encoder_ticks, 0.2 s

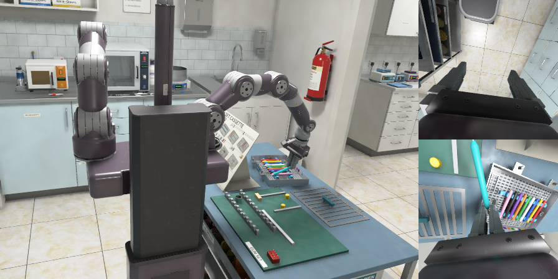R joints 82 51 27 60 17 43 -23, 177 -672 108, 20 3 -98, 93 31 20, 11. L joints -7 12 34 106 0 27 7, 386 148 199, 0 0 -100, 0 100 0, 94. Torso joints 834. Base. Camera -1034 251 776, 86 -36 -36, -36 -93 7
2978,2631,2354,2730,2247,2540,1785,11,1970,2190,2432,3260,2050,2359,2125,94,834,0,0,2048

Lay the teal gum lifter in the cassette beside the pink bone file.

2969,2696,2311,2666,2267,2557,1895,0,1970,2190,2432,3260,2049,2359,2126,94,834,0,0,2048
